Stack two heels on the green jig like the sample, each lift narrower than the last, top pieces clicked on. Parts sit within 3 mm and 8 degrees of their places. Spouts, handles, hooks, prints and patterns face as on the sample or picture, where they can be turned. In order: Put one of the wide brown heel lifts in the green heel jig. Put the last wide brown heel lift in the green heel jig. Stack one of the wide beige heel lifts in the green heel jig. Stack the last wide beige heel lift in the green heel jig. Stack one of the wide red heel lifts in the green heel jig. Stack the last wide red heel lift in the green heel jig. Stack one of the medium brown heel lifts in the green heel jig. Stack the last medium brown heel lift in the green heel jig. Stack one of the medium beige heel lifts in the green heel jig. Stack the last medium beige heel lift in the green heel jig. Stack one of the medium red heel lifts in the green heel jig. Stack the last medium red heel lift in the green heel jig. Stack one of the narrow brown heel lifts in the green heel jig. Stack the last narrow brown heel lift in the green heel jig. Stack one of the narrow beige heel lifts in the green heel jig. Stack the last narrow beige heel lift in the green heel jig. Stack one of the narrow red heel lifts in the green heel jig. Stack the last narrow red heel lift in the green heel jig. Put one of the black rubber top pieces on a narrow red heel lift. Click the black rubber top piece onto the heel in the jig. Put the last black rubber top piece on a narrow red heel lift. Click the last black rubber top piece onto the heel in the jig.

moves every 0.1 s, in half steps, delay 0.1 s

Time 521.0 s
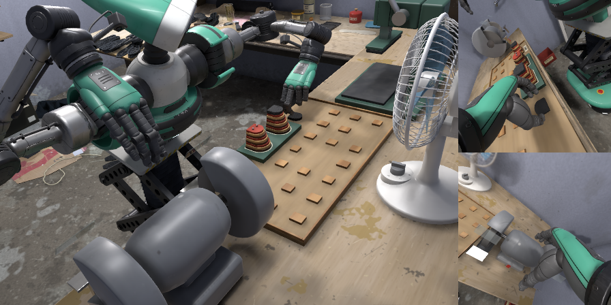C534 R452587390500600501579501439096t515488623i521606624m504606625r487607622l472604602e373598403 L535647517498600499562502579046t515484624i524423625m506423625r490460566l479461560e521612609

hold
L499512498
L497524499500502500500
L498526501
L500520500
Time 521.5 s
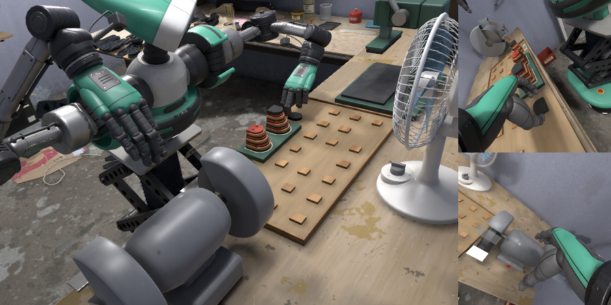C534 R452587390500600501579501439096t515488623i521606624m504606625r487607622l472604602e373598403 L535650516498600499562502578046t515484624i524423625m506423625r490460566l479461560e521612609

L500514500
L500510500
hold
hold
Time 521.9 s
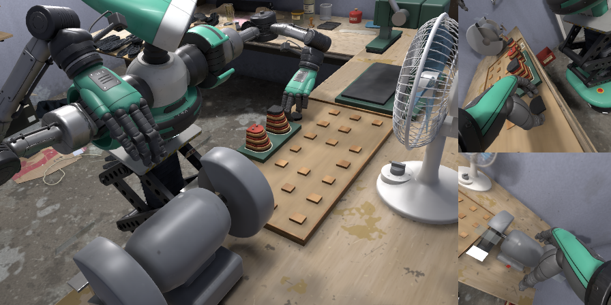C534 R452587390500600501579501439096t515488623i521606624m504606625r487607622l472604602e373598403 L535653516498600499562502578046t515484624i524423625m506423625r490460566l479461560e521613610

Lt500497500i500503500m500502500
Lt500495500i500505500m500504500
Li500505500
Lt500495500i500505500m500504500
Lt500496500i500505500m500504500
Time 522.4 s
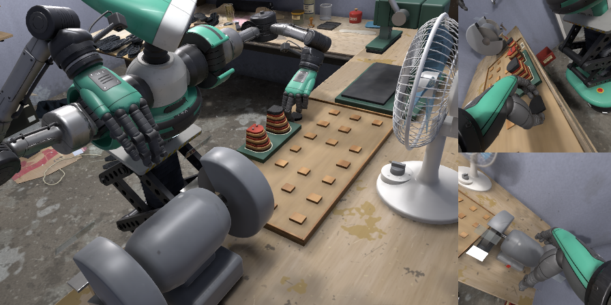C534 R452587390500600501579501439096t515488623i521606624m504606625r487607622l472604602e373598403 L535653516499600499562502578040t515482624i524427625m506426625r490460566l479461560e521613610

Lt500496500i500505500m500504500
Lt500501500i500503500m500504500
Lt500498500m501500500
L500498500t500495499i499502499m500500499r500499498l500500498
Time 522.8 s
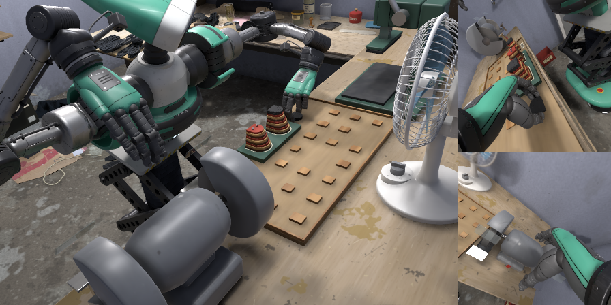C534 R452587390500600501579501439096t515488623i521606624m504606625r487607622l472604602e373598403 L535653516499600499562502578035t515481624i524431626m506430625r490460566l479461560e521613610

L500486500
L500468500t501494499i499503499m500502499r500500497l501500497
L497442499m500502500r500500497
L494424492l501499498
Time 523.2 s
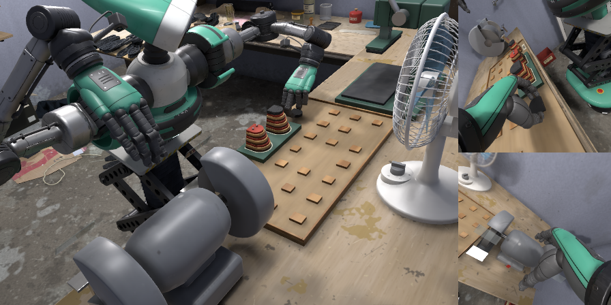C534 R452587390500600501579501439096t515488623i521606624m504606625r487607622l472604602e373598403 L535646516498600499562502578034t515480624i523431625m506429625r490460563l479461557e521612609

L486420478r500499498l500499498
L476426462
L462444445
L450462428
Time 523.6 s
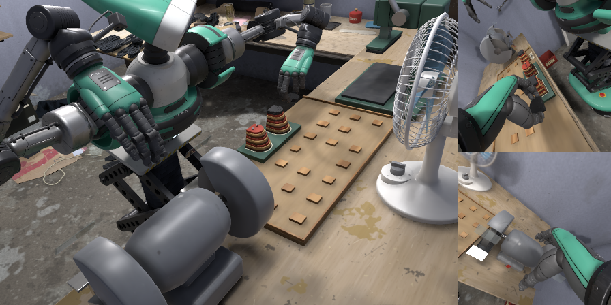C534 R452587390500600501579501439096t515488623i521606624m504606625r487607622l472604602e373598403 L530631509498600499562502578034t515480624i523431625m506430625r490459561l479460555e528609602

L446482419e544480442
L444496416498498501500e540476438
L444504416
L442510417
